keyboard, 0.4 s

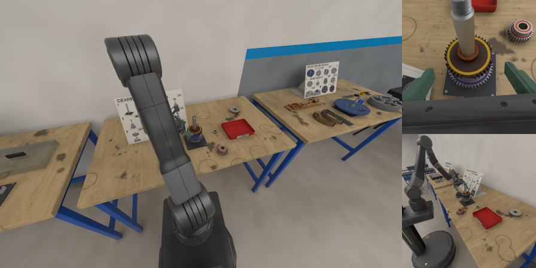R -84 550 609, 66 67 32, 44 0 -90, 110. Camera 688, 0 70 71, 100 0 0

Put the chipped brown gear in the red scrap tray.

> d32 f18 w15
